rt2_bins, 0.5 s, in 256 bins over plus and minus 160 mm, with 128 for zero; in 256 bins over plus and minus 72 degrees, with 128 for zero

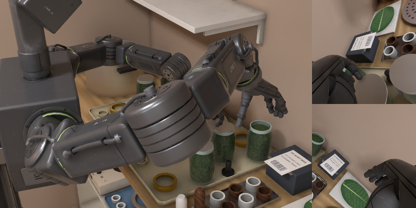R 512 -159 346, 0 0 -100, 97 26 0, 81, tips 13 -10 103, 18 89 104, 3 90 105, -11 90 102, -24 88 86. L 511 134 151, 0 0 -100, -86 51 0, 36, tips 13 -6 95, 13 -73 96, 5 -38 54, -8 -35 48, -18 -35 44. Base. Camera 99 -882 832, 21 85 -49, 97 -26 -3

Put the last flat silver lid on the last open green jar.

0 128 127 128 128 128 128 0 128 128 128 128 128 128 128 128 128 128 128 128 128 128 128 199 96 125 128 129 96 189 128 128 128 128 128 128 128 128 128 128 128 128 128 128 128 128 128 128
